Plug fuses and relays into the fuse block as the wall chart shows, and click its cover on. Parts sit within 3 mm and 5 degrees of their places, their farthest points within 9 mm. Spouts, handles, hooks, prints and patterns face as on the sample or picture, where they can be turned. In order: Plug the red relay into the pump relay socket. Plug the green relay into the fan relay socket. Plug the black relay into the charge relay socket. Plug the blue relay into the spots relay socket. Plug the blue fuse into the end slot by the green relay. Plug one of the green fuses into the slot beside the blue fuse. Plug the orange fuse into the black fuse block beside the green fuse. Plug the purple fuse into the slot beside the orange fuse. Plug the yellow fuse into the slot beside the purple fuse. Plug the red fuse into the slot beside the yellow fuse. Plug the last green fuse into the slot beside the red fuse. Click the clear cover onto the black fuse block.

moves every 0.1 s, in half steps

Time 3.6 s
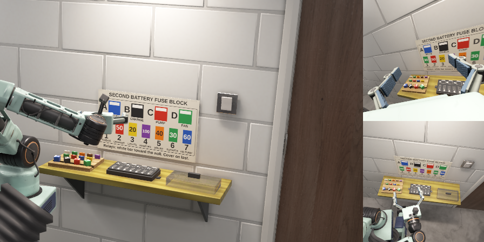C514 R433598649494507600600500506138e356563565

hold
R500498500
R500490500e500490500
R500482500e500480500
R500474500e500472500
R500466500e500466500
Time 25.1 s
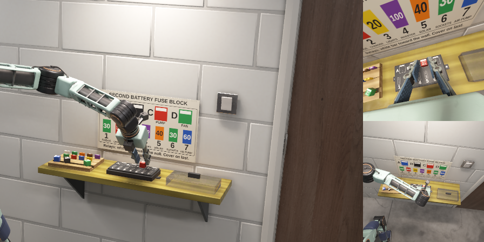C514 R469642670521575563595500468029e382574676

R480462502500506500500
R451474505498512500500
R423490506500520500500
R407498508500524500500e412494573
R401500508500526500500e402498568
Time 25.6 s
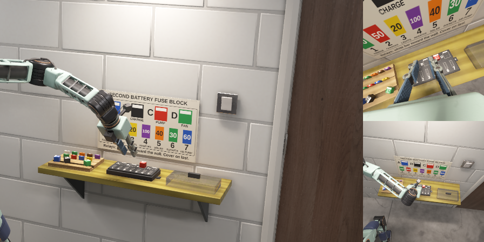C514 R453635671531574559589499455032e368570690

R395502507500526502500
R397502507500526502500
R396502509500526502500
R398502509498524502500
R413510507498522502500e391486527
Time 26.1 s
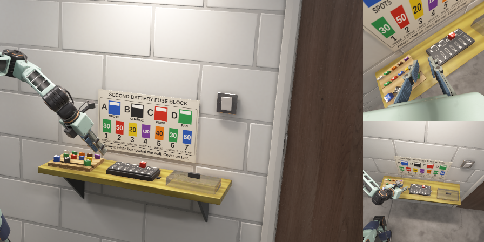C514 R425635674545574550575499434032e337565704

R431518505500518502500e410496517
R460526502500510502500
R484530500
R496524500500500500500
hold
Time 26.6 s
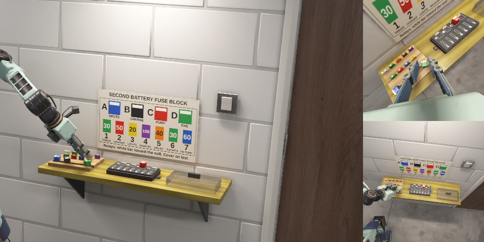C514 R415641675548575546569499428032e324566706

hold
hold
R500512502
R500522502
R500526500
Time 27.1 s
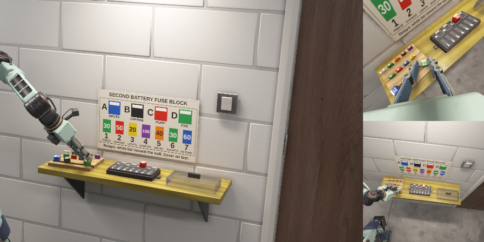C514 R414644675549574546569499428032e324568706

R500524500
R500516500
hold
hold
R500498500500502500468
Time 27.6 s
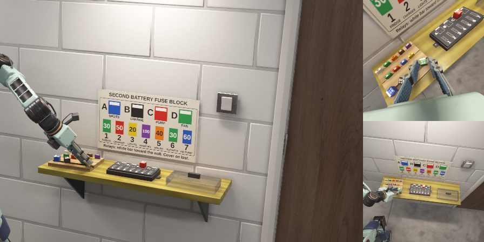C514 R415647675549574546569499428032e324570706

hold
R498500500500500500500
hold
hold
hold
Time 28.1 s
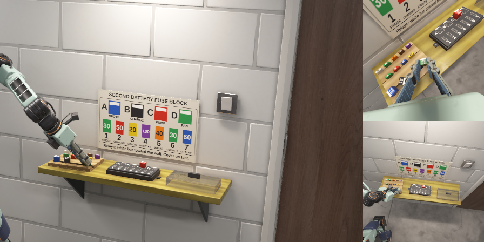C514 R414647675549574545569499427020e324570706

hold
hold
R502488500
R502470500
R502448500
R510434501500498500500
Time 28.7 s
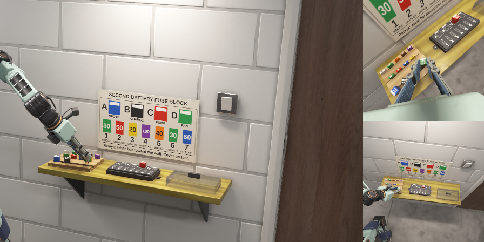C514 R415641675549574545569499427019e324565706

R547446497500490500500
R583468493502482500500
R606488489502476500500e632520468
R608496485500476500500e627524457
R608500485500476498500e618520450
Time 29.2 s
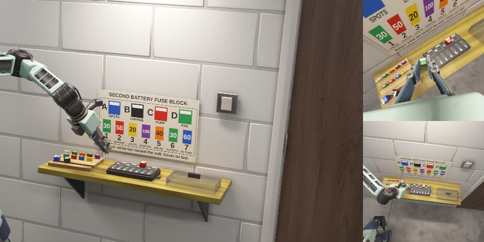C514 R436632672540575553580500440019e350565700

R608500487502478498500e609516443
R610500490502478498500e603512435
R610500490500476498500e598514426
R604502489500478498500
R596500490502482496500
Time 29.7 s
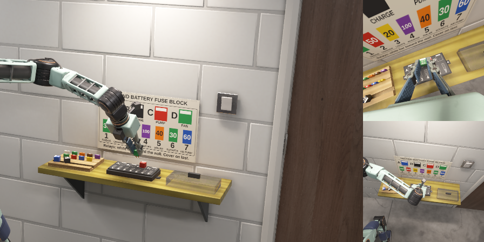C514 R466633668526576560592501460019e378569681

R575506494502486496500
R555514496500490496500
R532526499500494498500
R516532502
R506532503
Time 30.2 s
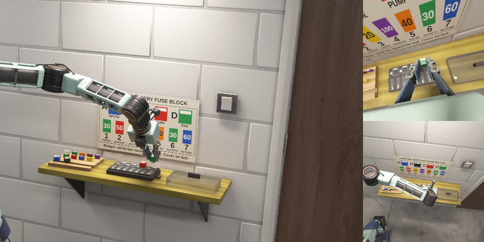C514 R479638667521575563595500469019e389572667

R500526502
R500516502
hold
hold
hold
R498502500
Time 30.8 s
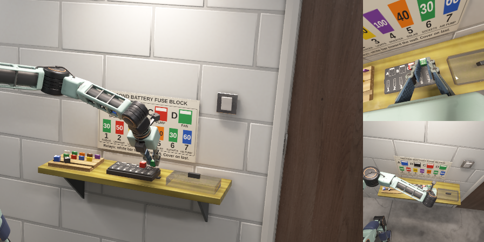C514 R479641667521575563595500468019e389574667

R498506500
R500508500
R500508500
R500508500
R498510500500500500500
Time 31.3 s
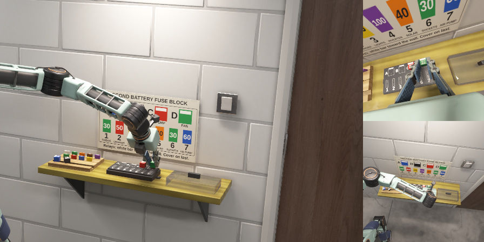C514 R479643667521575563595500468019e389574667

R500514500
R500518500
R500528500
R500540500
R500548500
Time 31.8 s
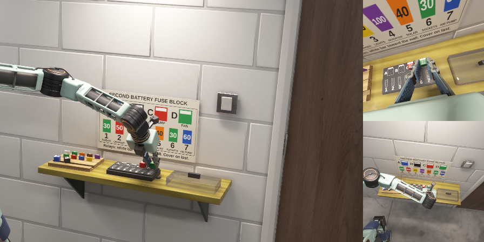C514 R479644667522573565595499469019e389575666

R500550500
R500554502
R500554502
R500534502e496516504
R500518502e493512507
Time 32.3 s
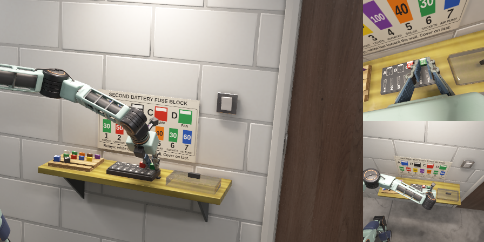C514 R479645667522573565595499469019e389576666

R500506502e495502508
R500498502
R500496500
R500496500
hold
hold
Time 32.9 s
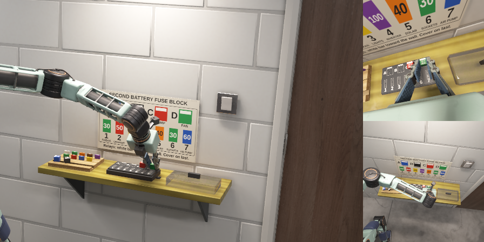C514 R479645667521575563595500468019e389576667

R500500500
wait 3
R500500500500500500510
R500500500500500500509
hold
hold
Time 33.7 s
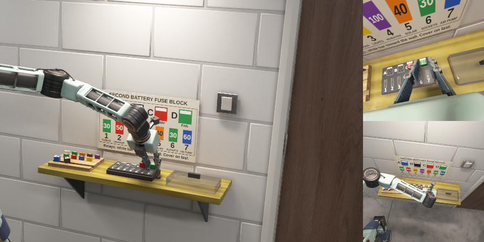C514 R479645667521575563595500468029e389576667

R500494500
R500478500
R498464500
R492458501500506500500
R483464504500514502500
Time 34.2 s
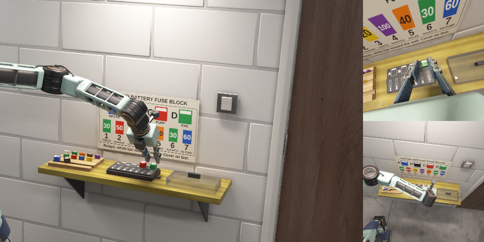C514 R478639667522575563595499468029e388572669

R469480507500522504500
R461494510500530504500
R455500511499536506500
R451502511497536506500e431492565
R451502509497538508500e425492562
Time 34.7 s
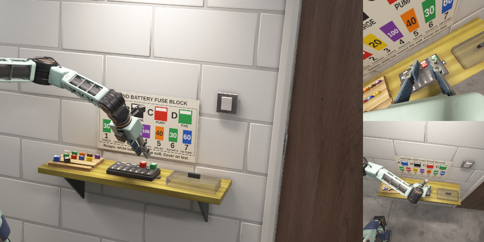C514 R467635669537576554581503441029e373568686

R451502511499538508500
R451500511499536506500
R451500511497536506500
R451500511497538506500
R453502509497538506500
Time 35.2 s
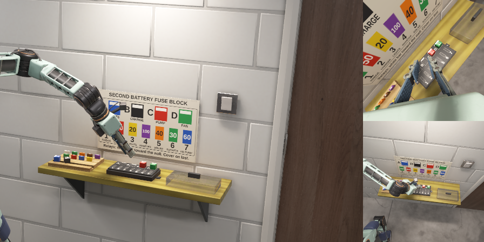C514 R453635672549578537554506416029e350563700

R453502509499536506500e416486531
R451500511499536506500
R451500511497538508500
R451500511497538508500
R451502509497538506500
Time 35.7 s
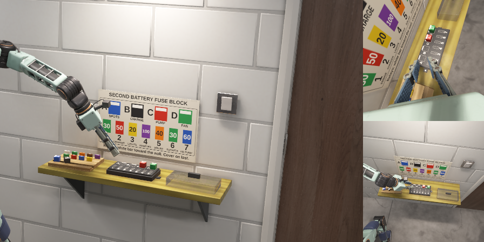C514 R440635675555582518521507402029e327557706

R451500509499538506500e425470504
R448500513499538506500
R449502511497538506500
R449502509499538506500
R451500509499538506500e457468491
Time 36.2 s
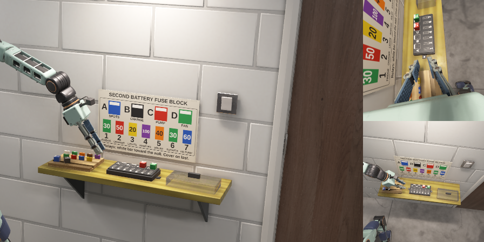C514 R426635678554584498485507401029e309546705

R449500511499538508500e454484493
R448500513499538506500e456502493
R449500509497540506500e458516496
R449502507497540506500e458528498
R451502509499540506500e466532498
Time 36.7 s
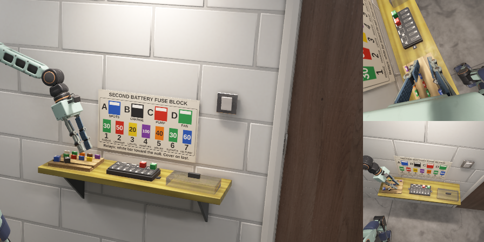C514 R412635681545587479451504413029e296548704

R449500509499540506500e474528497
R447500508499540506500e476528497
R451502509499538506500
R455510509499532506500
R467520505500526504500
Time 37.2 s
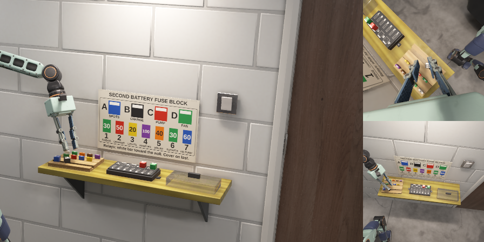C514 R398636684531588465424501435029e290555703

R482528502500514504500
R494530501500506502500
R498518502
hold
hold
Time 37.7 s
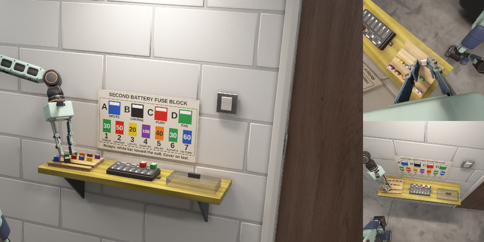C514 R396641684528589463420500441029e291558704

hold
R500508500
R500516502
R500522502
R500522500
hold
